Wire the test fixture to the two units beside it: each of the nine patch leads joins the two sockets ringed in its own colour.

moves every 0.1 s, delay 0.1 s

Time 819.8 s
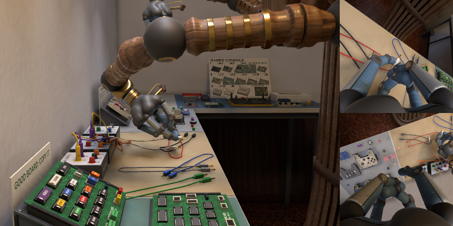C511 R489508666507599487412500452000t500520650i520500679m500476607r481500679e580457712 L504580568575564485563423487000t500480648i514500677m500524607r489500676e496501489

L513474497499495495500
Rt500506491 L517478497500495495500
L521482498500494495500
L522487498500494495500e501501485
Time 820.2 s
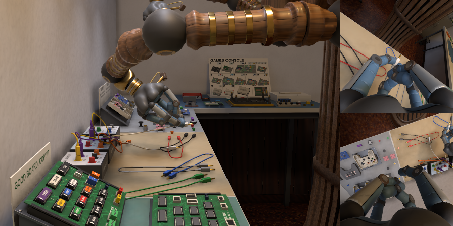C511 R489508666507599487412500452000t500520649i520500679m500476608r481500679e580457712 L510569567580559491558419493000t500480648i514500677m500524607r489500676e496499481

Rt500506493 L521491498500495496500e501501488
L518494498500496496500e501501491
Rt500506494 L514497499500497497500e501503494
Rt500506494 L510499499
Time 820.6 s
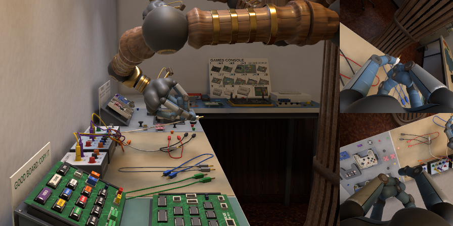C511 R489508666507599487412500452000t500520649i520500679m500476607r481500679e580457712 L518566567584554496554416497000t500480648i514499677m500524607r489500676e497498476

Rt500506495 L505499499500499499500
hold
hold
Rt500506491 L502499499
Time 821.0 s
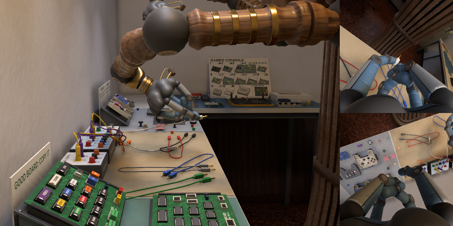C511 R489508666507599487412500452000t500520650i520500679m500477608r481500679e580457712 L520565567585553497553415498000t500480648i514499677m500525607r489500676e497499475

hold
hold
Rt500506493
hold
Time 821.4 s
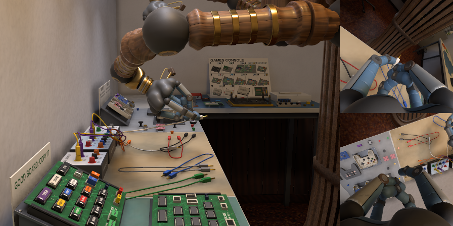C511 R489508666507599487412500452000t500520648i520500679m500476607r481500679e580457712 L520565567585553497553415498000t500480648i514499677m500524608r489500676e497499475

Rt500506494
Rt500506494
Rt500506495
Rt500506494 L501499499500500501500
L499498499500501504500
Rt500506491 L496497499501503507500
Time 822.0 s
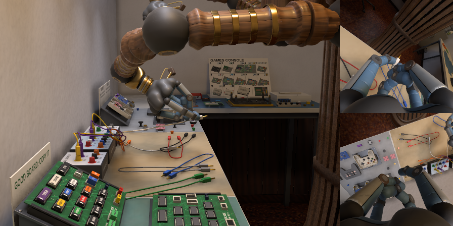C511 R489508666507599488412500452000t500520650i520500679m500477608r481500679e580457712 L520565567584554497554416498000t500480648i514499677m500525607r489500676e497498475

Rt500506491 L493496499501506510500
L490496499501507513500
L489495499502507515500
L489495499503508516500e501472504
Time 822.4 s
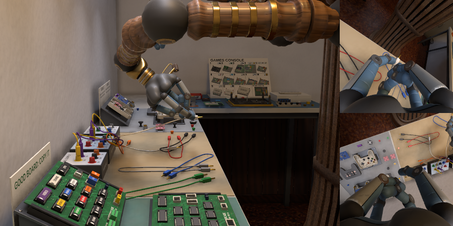C511 R489508666507599487412500452000t500520648i520500679m500476607r481500679e580457712 L514564567571569491569428490000t500480648i514499677m500524608r489501676e496489477

Rt500506494 L488495498503508517500e501472506
Rt500506495 L488495498503508517500
L487495498504508516500
Rt500506494 L487495498504508516500
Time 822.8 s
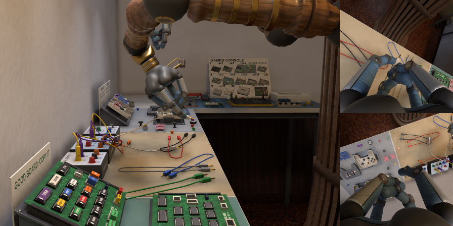C511 R489508666507599487412500452000t500520650i520500679m500476607r481500679e580457712 L509563566553584487581445479000t500480648i514499677m500524607r489501676e497480477

L486495497505508516500
Rt500506491 L486495497505508515500e504481494
L485495496506507515500e505481492
L485495496506508515500
